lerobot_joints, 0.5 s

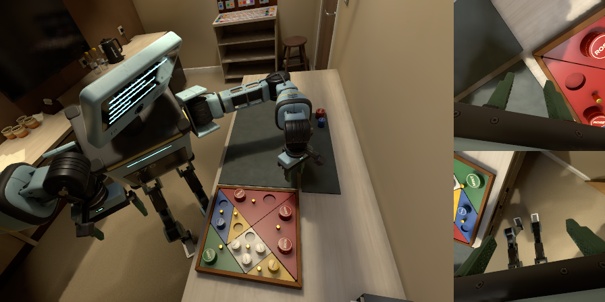R joints 155 35 -89 109 122 -99 77, 413 -128 273, 0 0 -100, 0 -100 0, 110. L joints 138 75 -100 110 96 -94 37, 458 418 104, 0 0 -100, 5 -100 0, 47. Torso joints 330. Base. Camera 829 62 767, -67 23 -70, 48 86 -17
{"right_j1.pos": 154.6, "right_j2.pos": 34.7, "right_j3.pos": -88.9, "right_j4.pos": 109.2, "right_j5.pos": 121.9, "right_j6.pos": -99.0, "right_j7.pos": 77.5, "right_grip.pos": 100, "left_j1.pos": 138.2, "left_j2.pos": 75.2, "left_j3.pos": -99.9, "left_j4.pos": 109.6, "left_j5.pos": 95.6, "left_j6.pos": -93.6, "left_j7.pos": 37.3, "left_grip.pos": 43, "t1.pos": 329.5, "forward.pos": 0.0, "left.pos": 0.0, "turn_left.pos": 0.0}

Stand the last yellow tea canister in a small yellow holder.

{"right_j1.pos": 154.6, "right_j2.pos": 34.7, "right_j3.pos": -88.9, "right_j4.pos": 109.2, "right_j5.pos": 121.9, "right_j6.pos": -99.0, "right_j7.pos": 77.5, "right_grip.pos": 100, "left_j1.pos": 137.9, "left_j2.pos": 93.3, "left_j3.pos": -96.2, "left_j4.pos": 112.4, "left_j5.pos": 92.8, "left_j6.pos": -98.9, "left_j7.pos": 22.5, "left_grip.pos": 43, "t1.pos": 329.5, "forward.pos": 0.0, "left.pos": 0.1, "turn_left.pos": 0.0}
